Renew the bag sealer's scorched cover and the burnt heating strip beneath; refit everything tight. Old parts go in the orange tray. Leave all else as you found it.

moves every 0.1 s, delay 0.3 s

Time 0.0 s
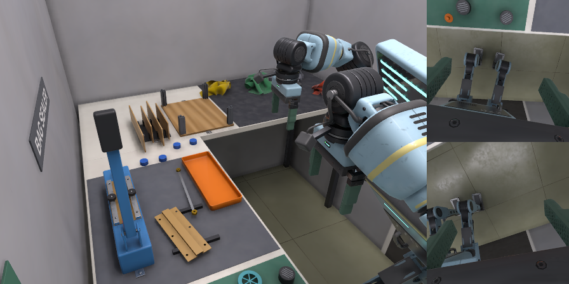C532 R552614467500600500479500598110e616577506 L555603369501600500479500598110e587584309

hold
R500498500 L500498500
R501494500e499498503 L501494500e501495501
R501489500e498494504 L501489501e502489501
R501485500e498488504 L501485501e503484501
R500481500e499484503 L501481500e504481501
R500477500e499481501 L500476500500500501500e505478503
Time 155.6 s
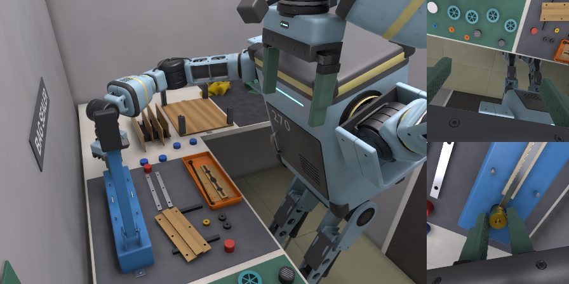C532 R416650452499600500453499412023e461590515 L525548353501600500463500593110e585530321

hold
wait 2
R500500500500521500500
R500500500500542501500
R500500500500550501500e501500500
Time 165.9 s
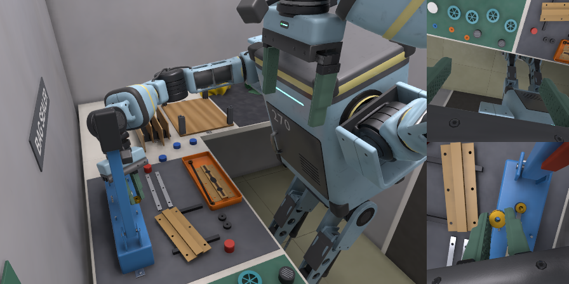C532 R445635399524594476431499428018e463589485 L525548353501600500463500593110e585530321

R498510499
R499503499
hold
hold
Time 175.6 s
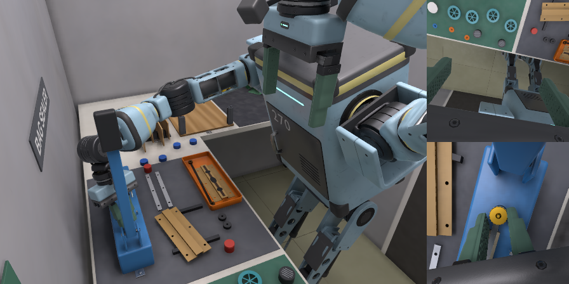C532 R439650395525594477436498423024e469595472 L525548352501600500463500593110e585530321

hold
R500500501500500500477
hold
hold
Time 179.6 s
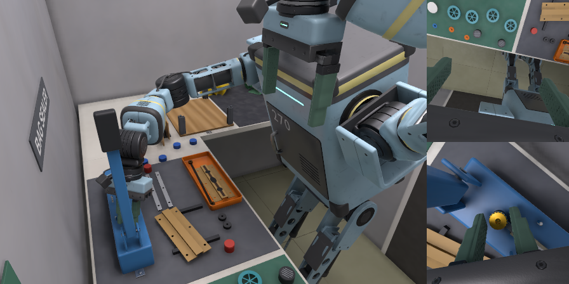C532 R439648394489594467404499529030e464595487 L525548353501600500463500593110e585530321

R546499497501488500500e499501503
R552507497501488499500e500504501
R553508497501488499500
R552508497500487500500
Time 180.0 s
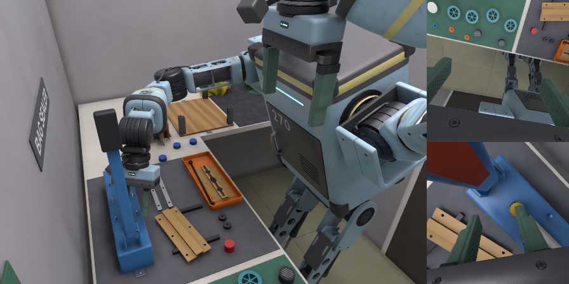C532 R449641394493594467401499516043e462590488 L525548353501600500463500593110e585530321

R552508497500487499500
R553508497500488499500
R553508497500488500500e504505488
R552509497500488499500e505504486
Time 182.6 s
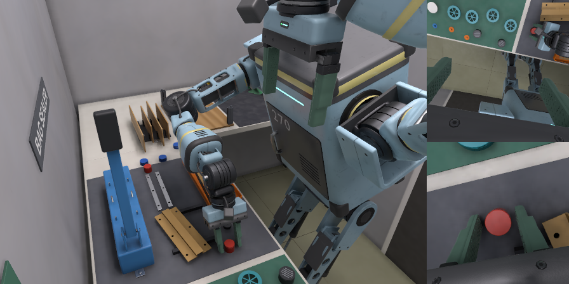C532 R507672392513594468407500463043e470609479 L525548353501600500463500593110e585530321

hold
R500500500
hold
hold
R500493500
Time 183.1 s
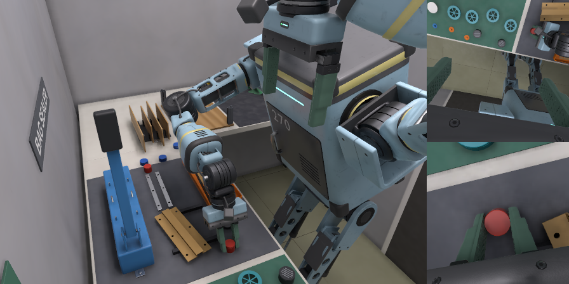C532 R507672392513594468407500463028e470609479 L525548353501600500463500593110e585530321

R500484500
R499473500
R498463500
R493455502
R485454505
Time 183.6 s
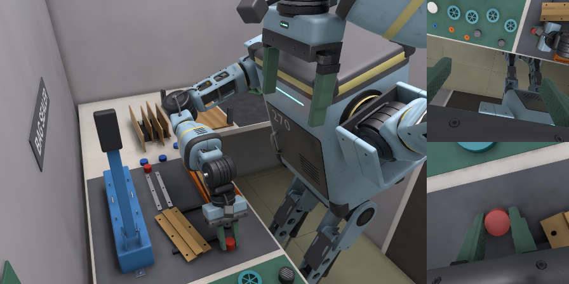C532 R507669392513594468407500463028e469607479 L525548353501600500463500593110e585530321

R471463511e489475519
R459473516
R453480519
R452486520
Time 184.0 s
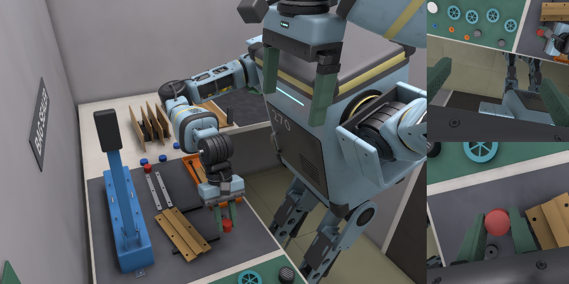C532 R505653393513594468407500462028e466597481 L525548353501600500463500593110e585530321

R450488518
R449488515500500501500
R449491508
R449494499e499494498
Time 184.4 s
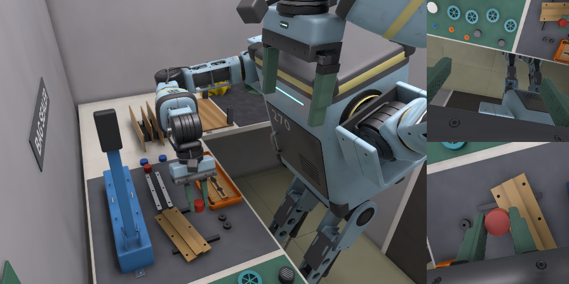C532 R484641401513594468407500462028e462591493 L525548353501600500463500593110e585530321

R449497488e501494484
R451500481e503497472
R456504479e505500468
R464510482e507503468
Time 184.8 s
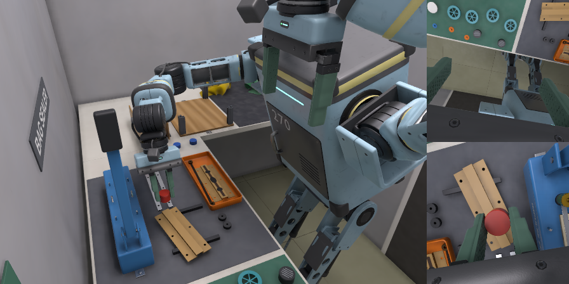C532 R462636404513594468407500462028e461589498 L525548353501600500463500593110e585530321

R478513488
R491514495499500501500
R498511499
hold
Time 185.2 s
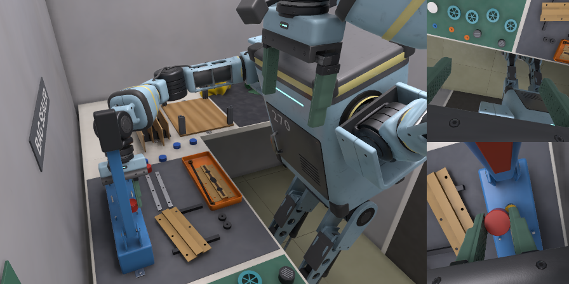C532 R442638395513594468407500462028e463588484 L525548353501600500463500593110e585530321

hold
hold
R501504500
R501508500
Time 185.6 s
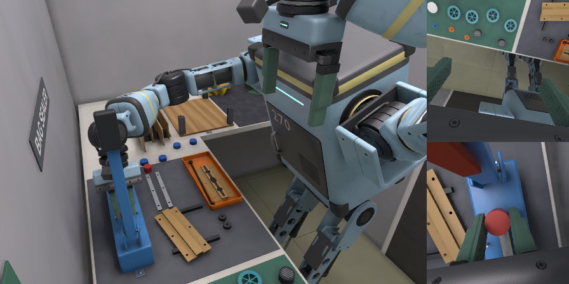C532 R440642394512594467407499462028e464590482 L525548353501600500463500593110e585530321

R501510500
R501510499
R500510499
R500508500
R500506501501500500500
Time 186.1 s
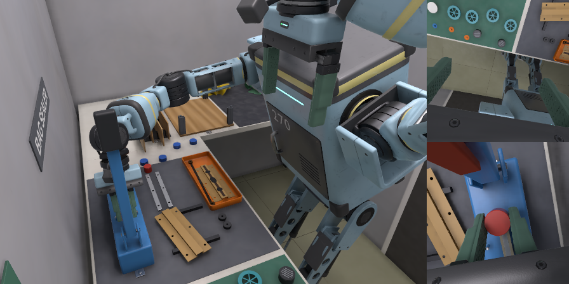C532 R440644394512594467407499462028e464592482 L525548353501600500463500593110e585530321

hold
hold
hold
R499502501
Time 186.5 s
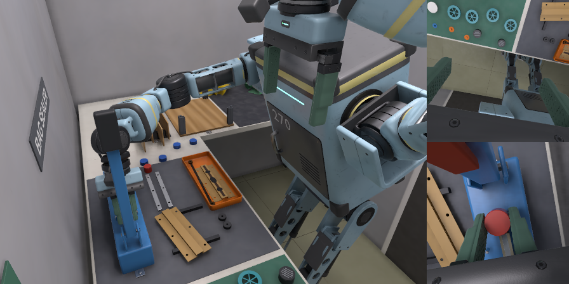C532 R440646394512594467407498462028e465593482 L526548353501600500463500593110e585530321

R499499501
R499501501
R499505501
hold
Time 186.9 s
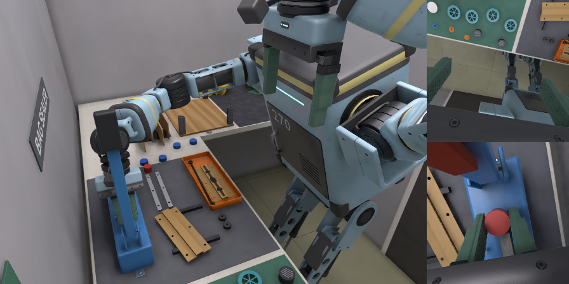C532 R440646394512594468407499462028e465593481 L525548353501600500463500593110e585530321

hold
R500500500
hold
hold
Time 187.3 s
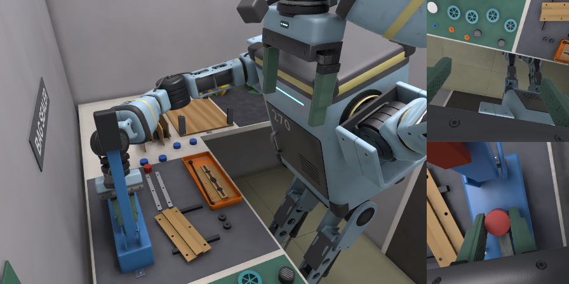C532 R440647394512594468407499462028e465594482 L525548353501600500463500593110e585530321

hold
R500505500
R500511500
R501514500
R501513500
R500515501
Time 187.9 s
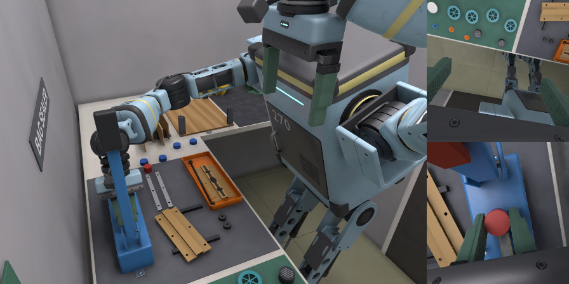C532 R440648394512594468407499462028e465594481 L525548353501600500463500593110e585530321

R500519501
R500520501
hold
hold
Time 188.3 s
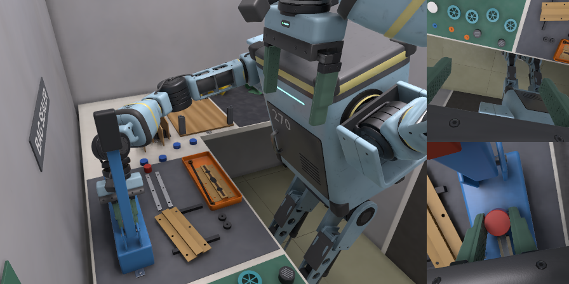C532 R440651394512594467407499462028e465596481 L526548353501600500463500593110e585530321

hold
R500514501
R500509501e499499499
R500503501
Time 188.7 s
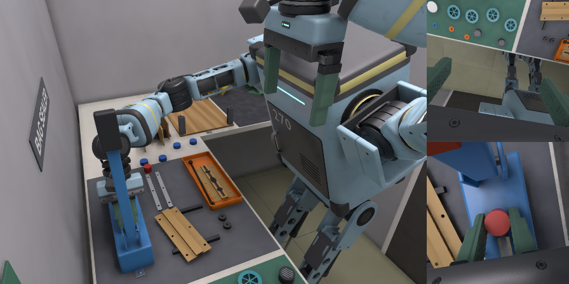C532 R440651394512593466407498462028e465596481 L526548353501600500463500593110e585530321

R500499500
R500498500
hold
hold
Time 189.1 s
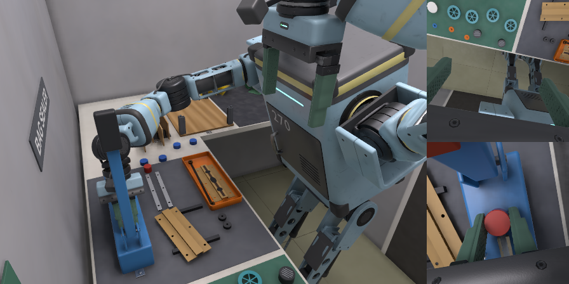C532 R440651394512594467407499462028e465595482 L525548353501600500463500593110e585530321

hold
R500499500500500500510
R500500500
hold
hold
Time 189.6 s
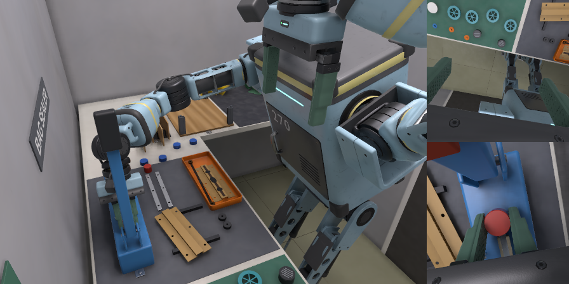C532 R440651394512594468407499462028e465595482 L525548353501600500463500593110e585530321

hold
hold
hold
hold
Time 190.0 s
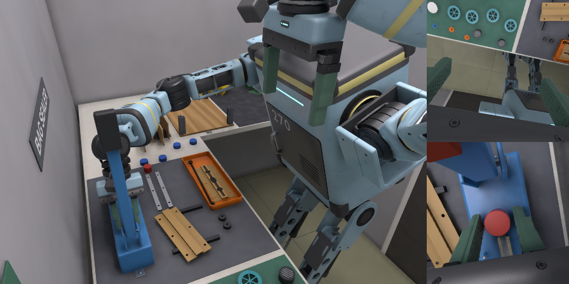C532 R440651394512594467407499462038e465595482 L525548353501600500463500593110e585530321

R500494500
R500486501
R500475502501500500500
R500471507502500501505
R498480525504500501500
R497492545505500501500e491491539
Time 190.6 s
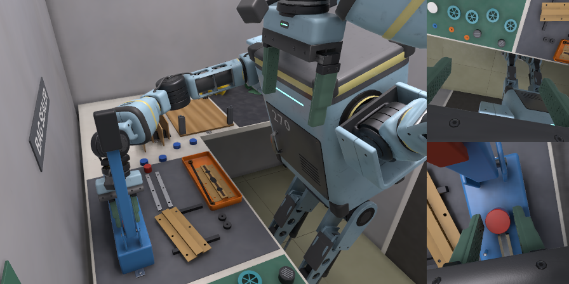C532 R440648394512594468407499462038e465594482 L525548353501600500463500593110e585530321

R496500555505500501500e493494548
R497502556505500502500e496496548
R498503555505500501500e499498546
R497504555505500501500e502498545
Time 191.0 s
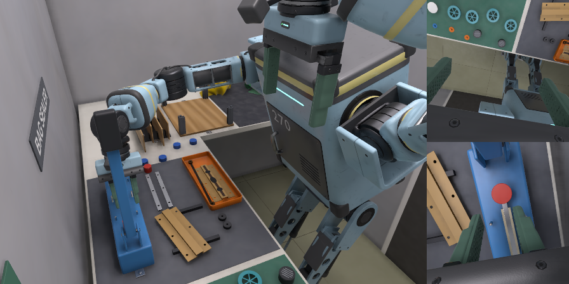C532 R439639405510596473407499462038e462588491 L525548353501600500463500593110e585530321

R497503554505499501500e505497543
R497503555505499501500e507497543
R498504555505500501500e509497542
R497503555505500502500
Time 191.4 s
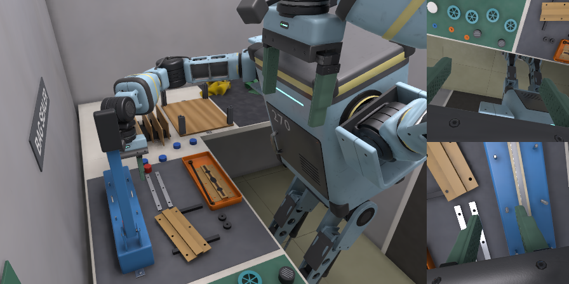C532 R437640429507598479407499463043e461587513 L525548353501600500463500593110e585530321

R497501555505500502500
R497504555505500501500
R497511553505500501500
R498519549506500502500
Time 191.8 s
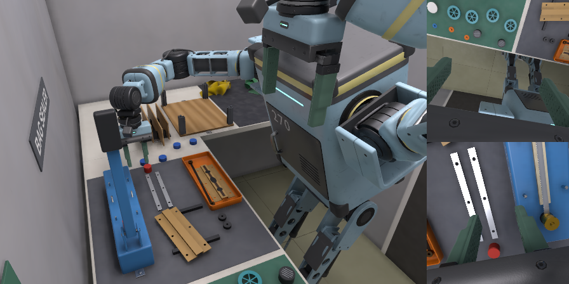C532 R436641451505599486407499462043e464585532 L525548353501600500463500593110e585530321

R499529536506500502500e510505516
R499536523505500502500e505507506
R499530511504500501500
R500519503
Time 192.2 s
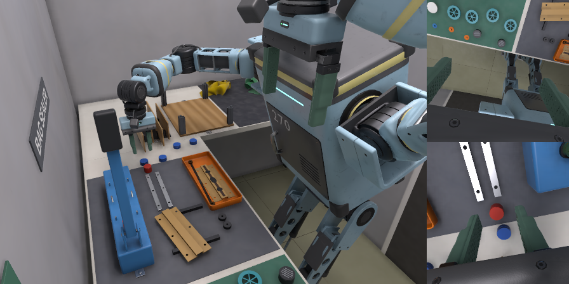C532 R434646477502600494407499462043e471586547 L525548353501600500463500593110e585530321

R500510500501500500500
hold
hold
hold
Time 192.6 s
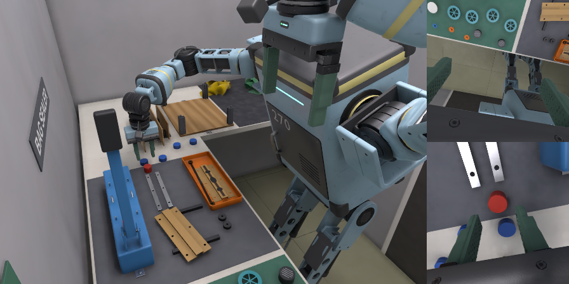C532 R434659484500600500407500462043e473589548 L525548353501600500463500593110e585530321

R500506500
R501514500
R501521500
R500523500500500501500
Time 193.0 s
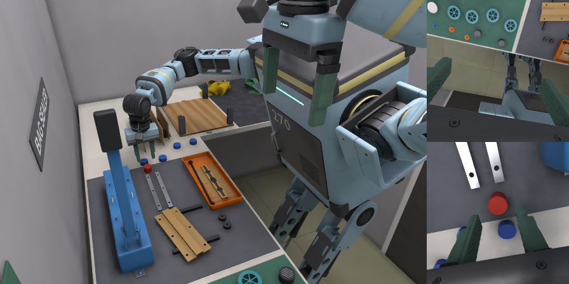C532 R434660483500600500407500462043e472590548 L525548353501600500463500593110e585530321

R500521500
R500516500
R501508500
hold
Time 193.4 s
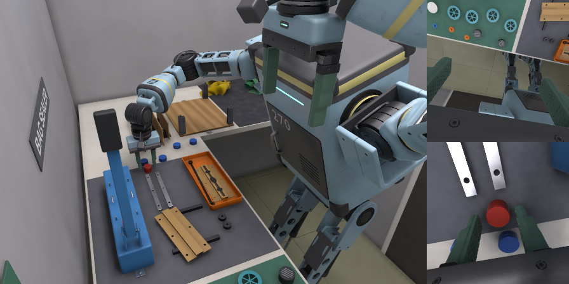C532 R434669483500600500407500462043e472593547 L525548353501600500463500593110e585530321

R500500500
R500500500500500500460
R500500500500500500460
R500500500500500500461
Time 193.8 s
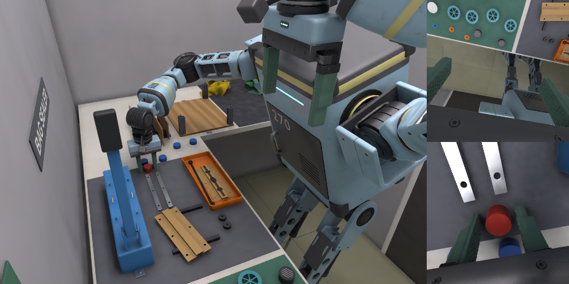C532 R434672483500600500407500462043e472595546 L525548353501600500463500593110e585530321

hold
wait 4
R500493500
R500484500
R499471500e499486504
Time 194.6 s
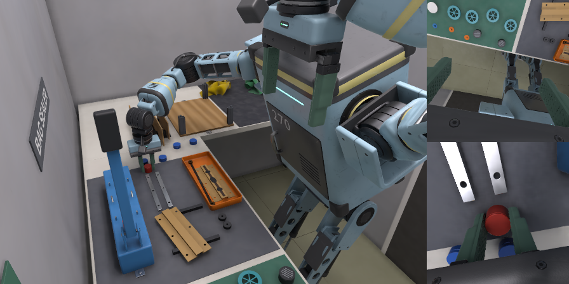C532 R434672483500600500407500462028e472595546 L525548353501600500463500593110e585530321

R499460499e499482504
R498452497e499481503
R495449492
R488457479
